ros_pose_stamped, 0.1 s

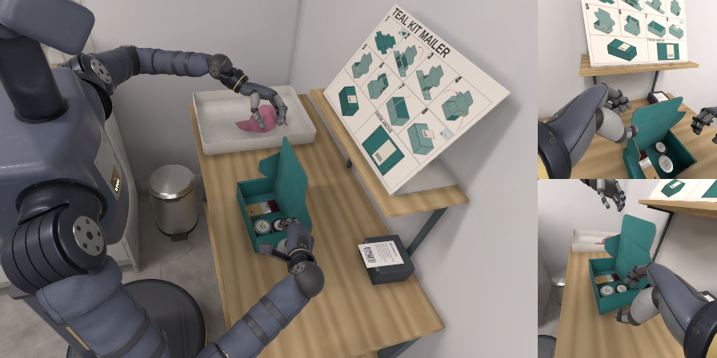R 483 -91 152, -23 50 -84, 61 74 28, 56, tips 15 11 124, 24 82 125, 7 82 125, -10 40 66, -22 39 59. L 534 209 302, 13 -70 -70, -97 4 -22, 34, tips 15 -22 125, 21 -71 125, 4 -71 125, -12 -72 121, -28 -74 109. Base. Camera 258 -550 920, 24 64 -73, 96 -27 9
right_pose: {position: {x: 0.4828, y: -0.0912, z: 0.1518}, orientation: {x: -0.287, y: -0.914, z: -0.215, w: 0.191}}
right_gripper: {position: 0.0559}
right_thumb: {thumb_x: 0.0145, thumb_y: 0.0111, thumb_z: 0.1244}
right_index: {index_x: 0.0238, index_y: 0.0823, index_z: 0.1252}
right_middle: {middle_x: 0.0066, middle_y: 0.0817, middle_z: 0.1255}
right_ring: {ring_x: -0.0100, ring_y: 0.0397, ring_z: 0.0657}
right_little: {little_x: -0.0217, little_y: 0.0391, little_z: 0.0595}
left_pose: {position: {x: 0.5342, y: 0.2088, z: 0.3021}, orientation: {x: 0.608, y: -0.693, z: 0.334, w: 0.198}}
left_gripper: {position: 0.0344}
left_thumb: {thumb_x: 0.0150, thumb_y: -0.0221, thumb_z: 0.1246}
left_index: {index_x: 0.0209, index_y: -0.0715, index_z: 0.1255}
left_middle: {middle_x: 0.0037, middle_y: -0.0715, middle_z: 0.1248}
left_ring: {ring_x: -0.0120, ring_y: -0.0717, ring_z: 0.1212}
left_little: {little_x: -0.0277, little_y: -0.0743, little_z: 0.1092}
base: {forward: 0.0000, left: 0.0000, turn_left: 0.000}

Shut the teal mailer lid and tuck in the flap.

right_pose: {position: {x: 0.4953, y: -0.1301, z: 0.1498}, orientation: {x: -0.375, y: -0.844, z: -0.275, w: 0.267}}
right_thumb: {thumb_x: 0.0146, thumb_y: 0.0112, thumb_z: 0.1244}
right_index: {index_x: 0.0241, index_y: 0.0827, index_z: 0.1252}
right_middle: {middle_x: 0.0066, middle_y: 0.0816, middle_z: 0.1255}
right_ring: {ring_x: -0.0101, ring_y: 0.0398, ring_z: 0.0659}
right_little: {little_x: -0.0215, little_y: 0.0387, little_z: 0.0591}
left_pose: {position: {x: 0.5456, y: 0.1811, z: 0.3147}, orientation: {x: 0.615, y: -0.692, z: 0.339, w: 0.167}}
left_gripper: {position: 0.0342}
left_thumb: {thumb_x: 0.0151, thumb_y: -0.0221, thumb_z: 0.1247}
left_index: {index_x: 0.0209, index_y: -0.0713, index_z: 0.1254}
left_middle: {middle_x: 0.0037, middle_y: -0.0713, middle_z: 0.1247}
left_ring: {ring_x: -0.0121, ring_y: -0.0716, ring_z: 0.1212}
left_little: {little_x: -0.0277, little_y: -0.0742, little_z: 0.1092}
base: {forward: 0.0001, left: 0.0000, turn_left: 0.000}
